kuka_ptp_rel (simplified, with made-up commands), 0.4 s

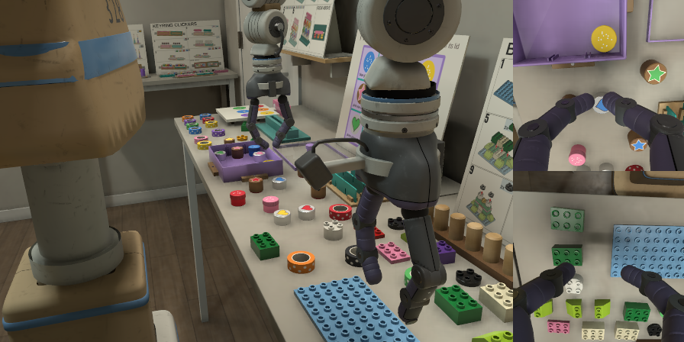R joints 108 51 -123 123 -68 -1 69, 313 -331 118, 0 0 -100, 0 100 0, 43, tips 0 -30 146, 0 29 146. L joints 96 36 -113 102 -69 0 -26, 381 272 89, 0 0 -100, 100 -2 1, 7, tips 0 12 147, 0 -11 147. Torso joints 590. Base. Camera 111 -656 363, 23 91 -33, 96 -26 -5

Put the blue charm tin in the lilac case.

R: PTP_REL {A1 0.07, A2 0.03, A3 0.01, A4 0.08, A5 -0.04, A6 0.02, A7 0.06}
R: GRIP(43.2)
L: PTP_REL {A1 0.49, A2 -6.92, A3 -0.70, A4 -1.81, A5 0.74, A6 1.35, A7 -18.52}
